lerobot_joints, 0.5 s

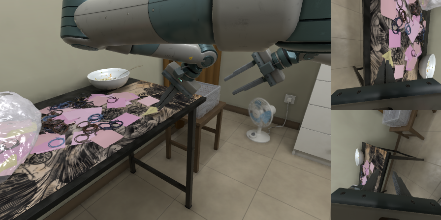R joints 60 22 -78 126 30 -68 136, 536 126 856, 47 64 -61, -36 -49 -79, 50. L joints 85 56 -108 129 -134 101 -136, 530 404 794, 32 51 -80, 43 67 60, 2. Torso joints 623. Camera -175 457 1136, 89 -9 -46, -11 -99 -2
{"right_j1.pos": 59.6, "right_j2.pos": 21.6, "right_j3.pos": -77.8, "right_j4.pos": 125.9, "right_j5.pos": 30.0, "right_j6.pos": -67.9, "right_j7.pos": 136.3, "right_grip.pos": 39, "left_j1.pos": 84.6, "left_j2.pos": 55.7, "left_j3.pos": -108.4, "left_j4.pos": 128.8, "left_j5.pos": -133.8, "left_j6.pos": 100.9, "left_j7.pos": -135.5, "left_grip.pos": 1, "t1.pos": 622.8}

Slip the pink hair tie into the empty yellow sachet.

{"right_j1.pos": 59.6, "right_j2.pos": 21.7, "right_j3.pos": -77.8, "right_j4.pos": 125.9, "right_j5.pos": 30.0, "right_j6.pos": -67.9, "right_j7.pos": 136.3, "right_grip.pos": 39, "left_j1.pos": 89.0, "left_j2.pos": 62.2, "left_j3.pos": -103.3, "left_j4.pos": 124.1, "left_j5.pos": -119.9, "left_j6.pos": 91.6, "left_j7.pos": -148.1, "left_grip.pos": 0, "t1.pos": 622.8}
